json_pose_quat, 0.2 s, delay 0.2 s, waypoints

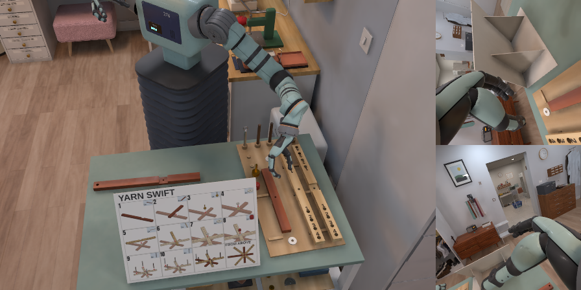R 342 72 596, -2 91 -41, 100 4 4, 81, tips 13 -10 103, 18 89 104, 3 90 105. L 300 690 216, 14 50 -85, -95 32 3, 39, tips 13 -14 104, 20 -65 105, 5 -66 105. Base. Camera 1091 1012 1185, -56 -41 -72, -59 81 -1
{"right": {"position": [0.342, 0.072, 0.596], "rotation": [0.377, -0.575, -0.614, -0.388], "gripper": 0.081, "thumb": [0.013, -0.010, 0.103], "index": [0.018, 0.089, 0.104], "middle": [0.003, 0.090, 0.105]}, "left": {"position": [0.300, 0.690, 0.216], "rotation": [0.211, -0.556, 0.786, 0.170], "gripper": 0.039, "thumb": [0.013, -0.014, 0.104], "index": [0.020, -0.065, 0.105], "middle": [0.005, -0.066, 0.105]}, "base": [0.000, 0.000, 0.000]}

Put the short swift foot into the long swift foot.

{"right": {"position": [0.342, 0.073, 0.596], "rotation": [0.376, -0.575, -0.613, -0.389]}, "left": {"position": [0.297, 0.690, 0.167], "rotation": [0.205, -0.499, 0.830, 0.141], "gripper": 0.042, "thumb": [0.013, -0.012, 0.104], "index": [0.020, -0.066, 0.106], "middle": [0.005, -0.066, 0.106]}}
